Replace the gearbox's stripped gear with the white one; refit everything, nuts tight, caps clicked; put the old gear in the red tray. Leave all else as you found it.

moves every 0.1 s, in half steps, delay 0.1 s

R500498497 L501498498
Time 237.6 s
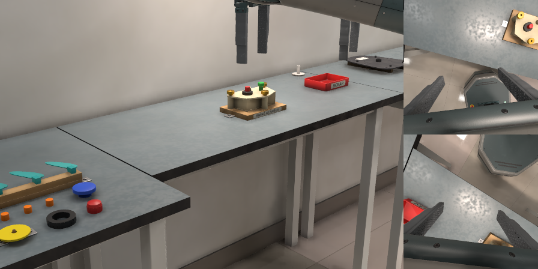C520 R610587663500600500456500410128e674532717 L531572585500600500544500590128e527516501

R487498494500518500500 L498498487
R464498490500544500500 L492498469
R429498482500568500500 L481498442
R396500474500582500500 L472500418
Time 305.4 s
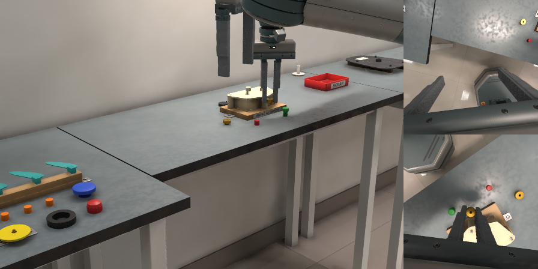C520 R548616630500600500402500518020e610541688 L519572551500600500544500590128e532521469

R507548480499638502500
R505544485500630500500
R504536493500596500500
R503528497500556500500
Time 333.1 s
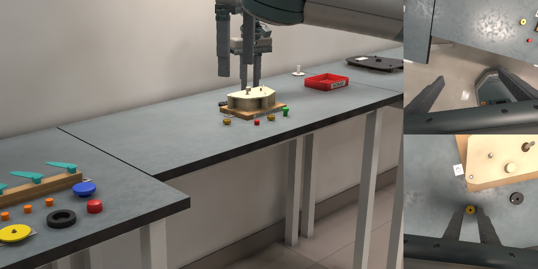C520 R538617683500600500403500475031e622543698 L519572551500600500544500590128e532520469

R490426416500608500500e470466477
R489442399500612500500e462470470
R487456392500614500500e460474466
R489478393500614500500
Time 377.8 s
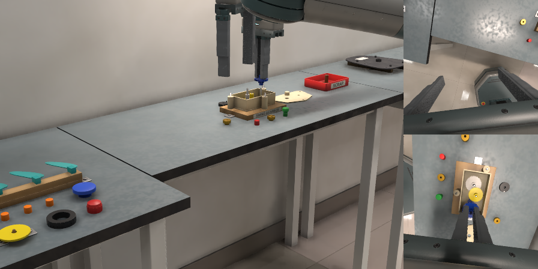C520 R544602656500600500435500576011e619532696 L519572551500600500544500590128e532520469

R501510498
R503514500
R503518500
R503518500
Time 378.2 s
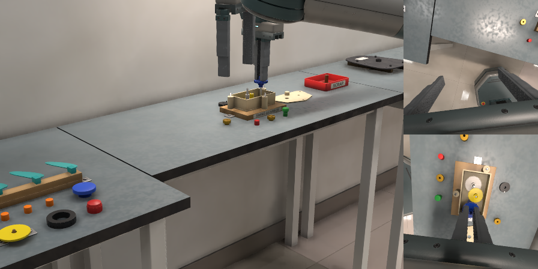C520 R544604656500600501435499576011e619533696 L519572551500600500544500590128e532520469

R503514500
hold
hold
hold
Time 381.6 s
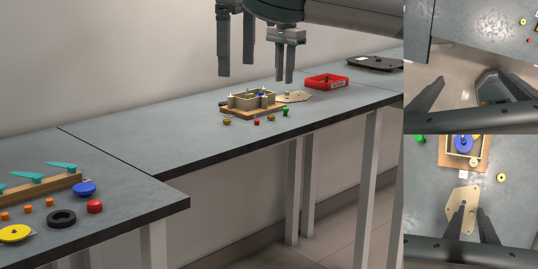C520 R567615689500600500435500576030e649540712 L519572552500600500544500590128e532520469

hold
R506512505
hold
hold
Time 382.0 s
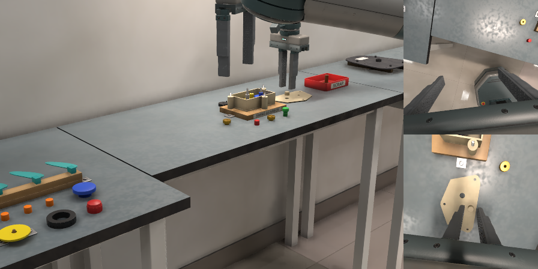C520 R569619692500600500435500576030e651541713 L519572552500600500544500590128e532520469

hold
hold
hold
R500498497
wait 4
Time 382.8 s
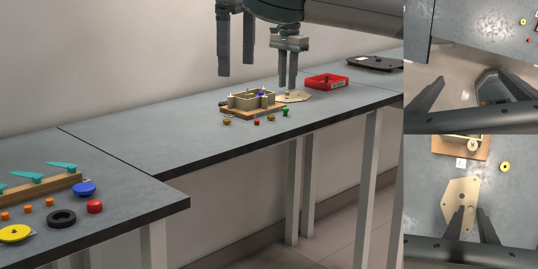C520 R569619692500600501435499576030e651541713 L519572552500600500544500590128e532520469

R501514498
R501530498500498500500
R503534500
R502528501
hold
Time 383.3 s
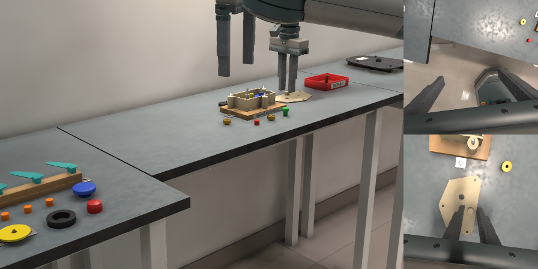C520 R569623692500600501435500576030e651544712 L519572552500600500544500590128e532520469

R501506498
hold
hold
hold
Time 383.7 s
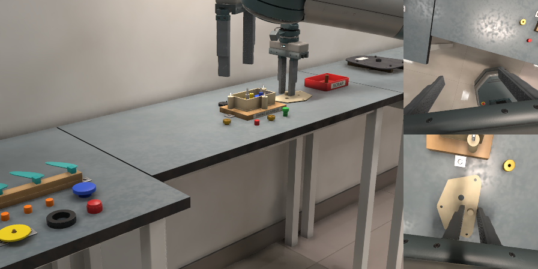C520 R569624692500600501435499576030e651544712 L519572552500600500544500590128e532520469

R501498498500500500470
hold
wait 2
R501494498
R500476497
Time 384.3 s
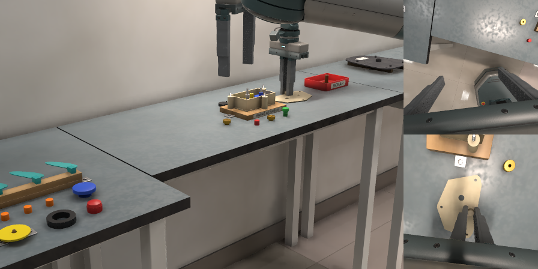C520 R569624692500600501435500576014e651544712 L519572552500600500544500590128e532520469

R497452495
R484422481
R472404468
R452400448
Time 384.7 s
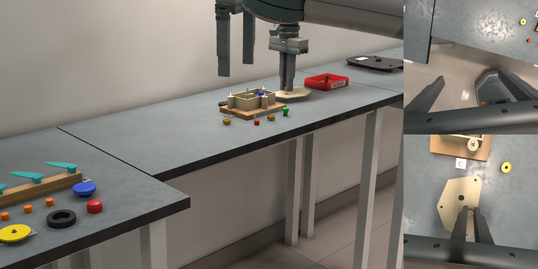C520 R567617690500600500435499576014e649540712 L519572552500600500544500590128e532520469

R438410434498500499500e422458468
R424428422e407460458
R416446413
R412464409
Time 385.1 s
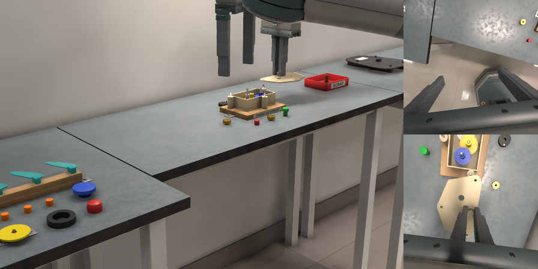C520 R557604680500600500435500576014e636534706 L519572552500600500544500590128e531520469

R410476405
R409490404
R412502406
R427514422
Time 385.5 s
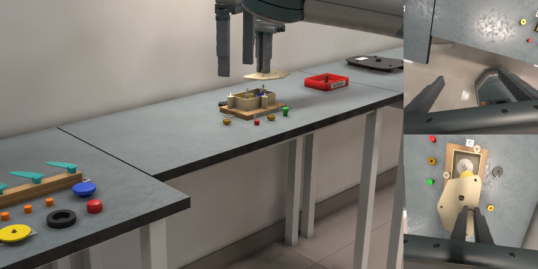C520 R545600668501600500435501576014e624532699 L519572551500600500544500590128e531520469

R446520443
R469518466500500503500
hold
hold
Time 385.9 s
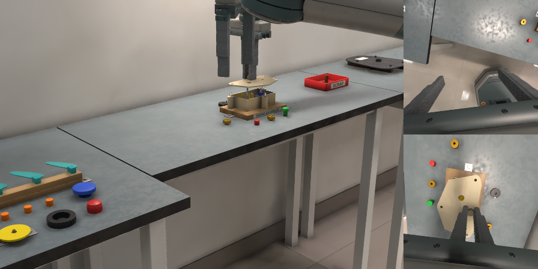C520 R534603657501600500435500576014e612534690 L519572551500600500544500590128e531520469

hold
hold
R503500500
R503502500
R503506500
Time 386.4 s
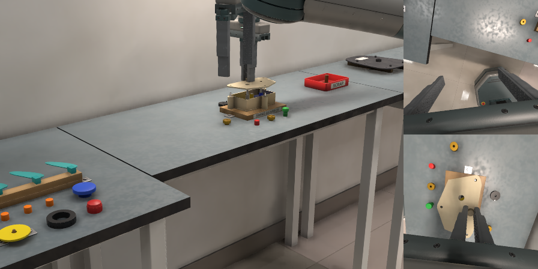C520 R534604656500600500435500576014e612534690 L519572551500600500544500590128e532520469

R503510500
R503518500
R503526500
R503526500
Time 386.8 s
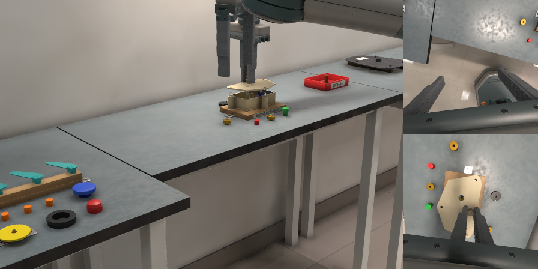C520 R534606656500600500435500576014e612536690 L519572551500600500544500590128e532520469

R502518501
R502508501
hold
hold
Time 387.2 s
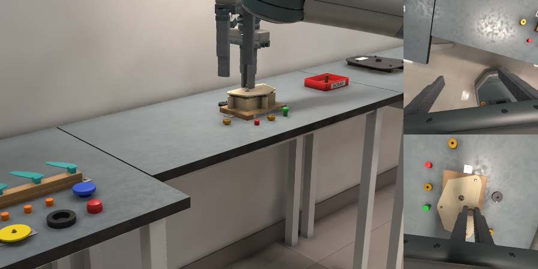C520 R534609656500600500435500576014e612537690 L519572551500600500544500590128e532520469

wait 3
R503498500
hold
hold
R503500500
R503502500
R503508500
R503512500
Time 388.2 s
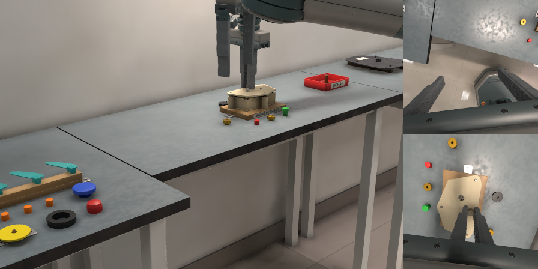C520 R534610656500600500435500576014e612538691 L519572551500600500544500590128e532520469

hold
hold
hold
hold
hold
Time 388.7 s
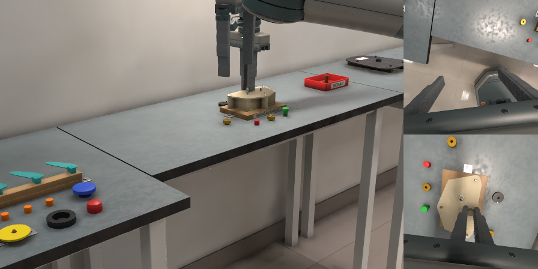C520 R534611656500600500435500576014e612538691 L519572551500600500544500590128e532520469

R503500500500500500520
hold
R502500501
hold
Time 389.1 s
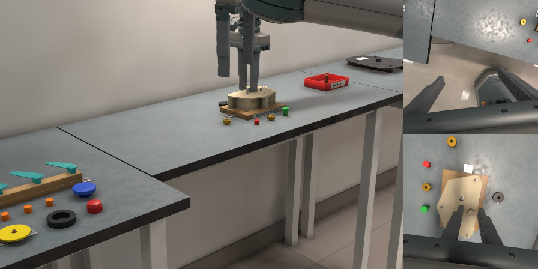C520 R534612657500600500435500576034e612538691 L519572551500600500544500590128e532520469

R502486501
R501466498
R493450481500484500500
R479448448500458500500
R464464416500432500500
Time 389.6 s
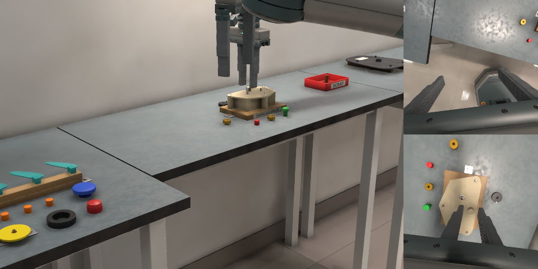C520 R533606654500600500429500571034e611536689 L519572551500600500544500590128e532520469

R452488393500416500500
R448510382500408500500
R446528378500406500500
R448542382500406500500
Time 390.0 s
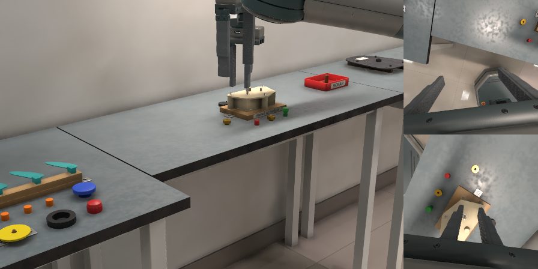C520 R525606637500600500405500531034e600536677 L519572551500600500544500590128e531520469

R451556388499406502500
R460564405499406502500
R472564431499404502500
R484550460499420502500
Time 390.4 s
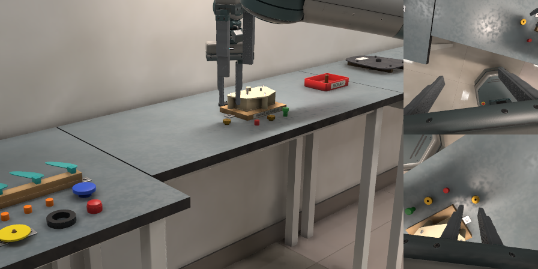C520 R517615621501600500402501480034e591542664 L519572551500600500544500590128e532520469

R494530482500448503500
R500512494
hold
hold
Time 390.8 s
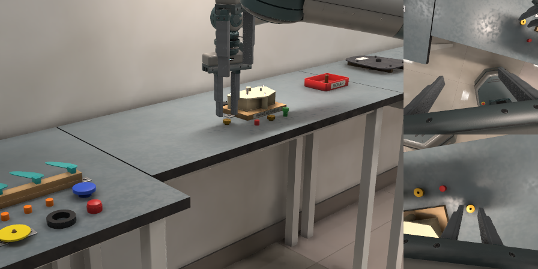C520 R516619619500600500409500458034e590545662 L519572551500600500544500590128e531519469

hold
hold
R503514500
R504528501
R504534501
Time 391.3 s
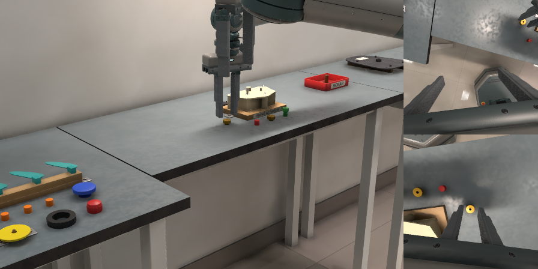C520 R516621618500600500409500458034e590546662 L519572551500600500544500590128e532520469

R502528501
R502516501
hold
hold
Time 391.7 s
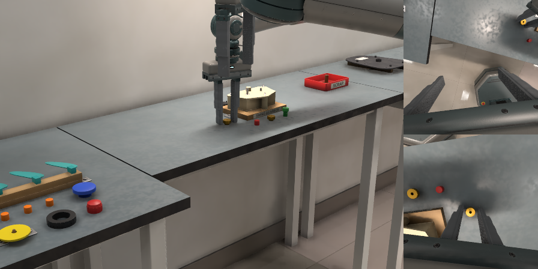C520 R516625619500600500409500458034e590548662 L519572551500600500544500590128e532520469

hold
hold
R503498500500500500466
hold
hold
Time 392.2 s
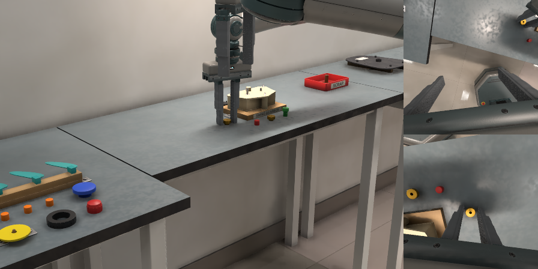C520 R516625619500600500409500458020e590548662 L519572551500600500544500590128e532520469

hold
R503488503500484500500
R503470505498456499500
R504448520498430499500
R509428539500414500500
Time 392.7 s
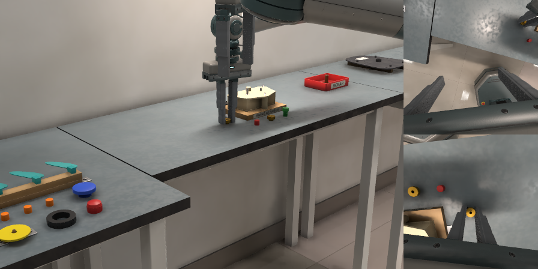C520 R516623619500600500415500448020e590546663 L519572551500600500544500590128e532520469

R511420562500410500500
R513422580500408500500
R514432591500406500500
R515444600500406500500
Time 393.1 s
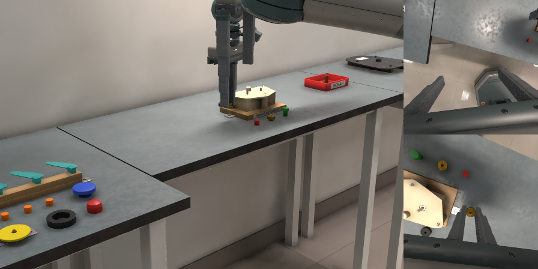C520 R518611628500600500449500414020e594540670 L519572551500600500544500590128e532520469

R516464595500406500500
R515484578500406500500
R510498553500420500500
R507504529500448500500
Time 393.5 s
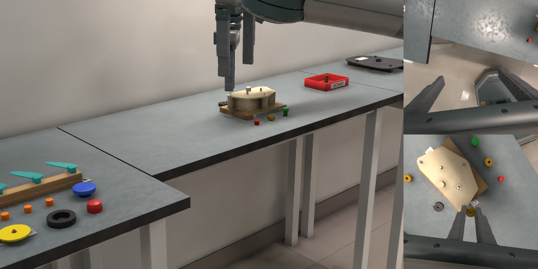C520 R520606642500600499498499400020e599538676 L519572551500600500544500590128e532520469

hold
R505500504502490501500
hold
hold
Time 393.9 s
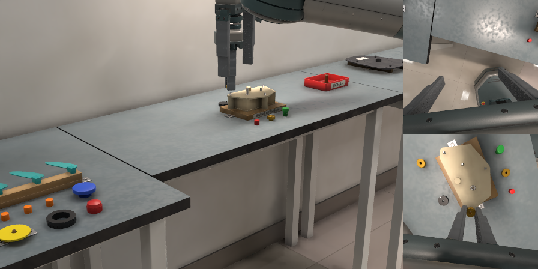C520 R520607645500600500515500401020e599538677 L519572551500600500544500590128e532520469

R502496501500500500500
hold
hold
R503498500
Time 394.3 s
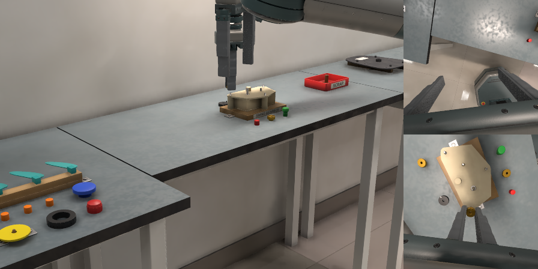C520 R520607645500600500515500401020e599538677 L519572551500600500544500590128e532520469

R503500500
R504502501e495500496
R504506501e497500495
R504510501
R503516500
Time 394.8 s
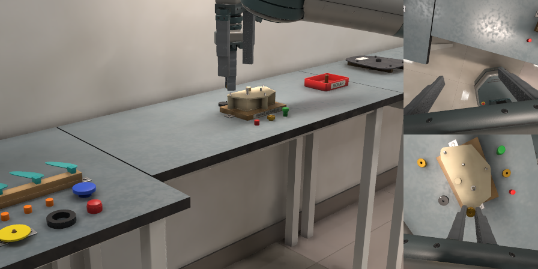C520 R520607645500600500515500401020e599538677 L519572551500600500544500590128e532520469

R503516500
R503514500
hold
hold
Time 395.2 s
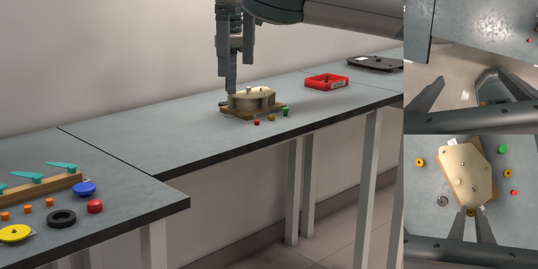C520 R520610645500600500515500401020e599539677 L519572551500600500544500590128e532520469

hold
R503500500500546500500
R503500500500592500500
R503500500500632500500
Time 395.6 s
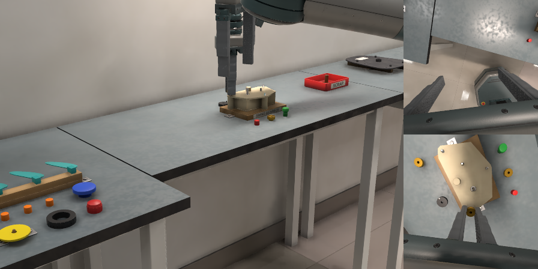C520 R520610645500600500505500400020e599539677 L519572551500600500544500590128e532520469

R503500500500648500500
R503500500500652500500
R503500500500654500500
R503500500500654500500
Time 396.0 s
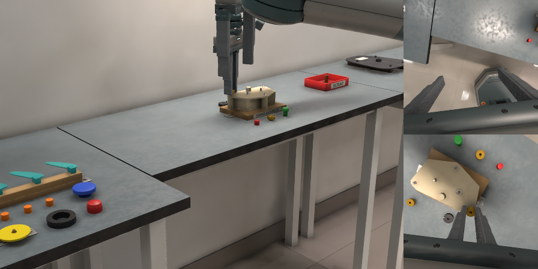C520 R520610645500600500433500426020e599539677 L519572551500600500544500590128e532520469

R503500500500654500500
R503500500500654500500
R503500500500654500500e498494496
R503500500500654500500
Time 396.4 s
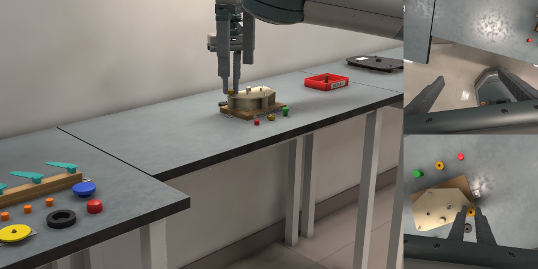C520 R520610645500600500400500500020e599539677 L519572551500600500544500590128e532520469

R503500500500654500500
R503500500500654500500
R503500500500654500500
R503500500500654500500
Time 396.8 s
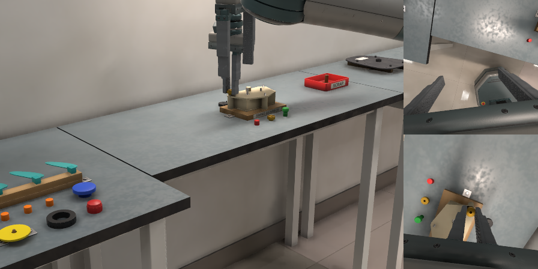C520 R520610645500600500433500574020e599537677 L519572551500600500544500590128e532520469

R503500500500656500500
R503500500500656500500
R503500500500654500500
R503500500500654500500
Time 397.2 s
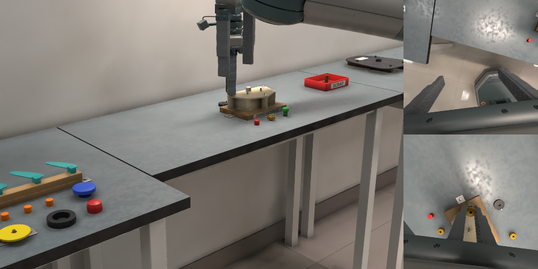C520 R520610645500600500510500599020e599537677 L519572551500600500544500590128e532520469

R503500500500654500500
R503500500500654500500
R502500501500654500500e495492493
R502500501500654500500
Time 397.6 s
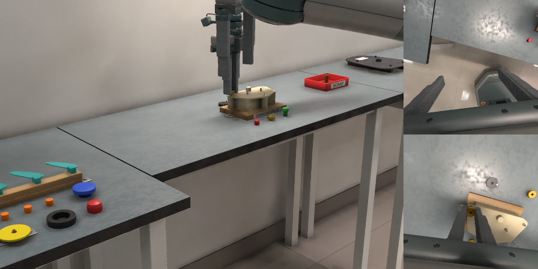C520 R520610645500600500574500567020e599536677 L519572551500600500544500590128e532520469

R502500501500654500500
R502500501500656500500
R503500500500648500500
R503500500500608500500
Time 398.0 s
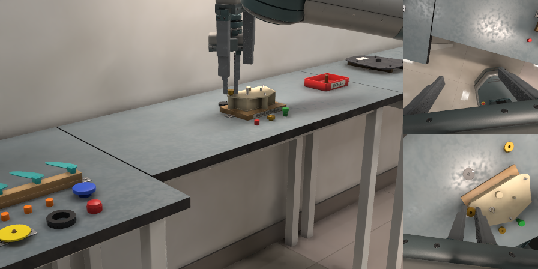C520 R520610645500600500598500480020e599534677 L519572551500600500544500590128e532520469

R503500500500562500500
hold
hold
hold
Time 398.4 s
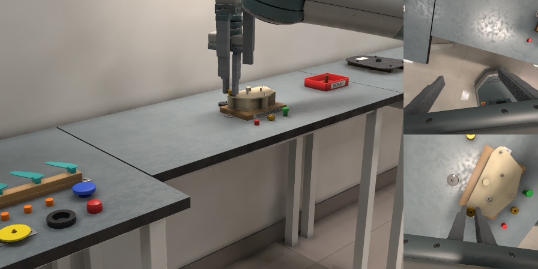C520 R520610645500600500584500446020e599534676 L519572551500600500544500590128e532520469

hold
R503500500500488500510
R503500500500470500500
R503500500500430500500
